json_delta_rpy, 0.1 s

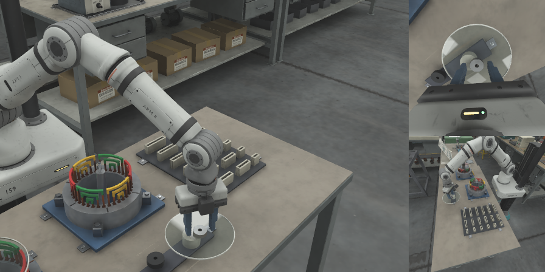R 669 214 907, 0 0 -100, 41 91 0, 49. Camera 1246 -345 1675, -60 59 -54, 68 73 3

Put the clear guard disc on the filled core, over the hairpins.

{"arm": {"position": {"x": 0.0, "y": 0.0, "z": -1.2}, "grip": 0.08}}
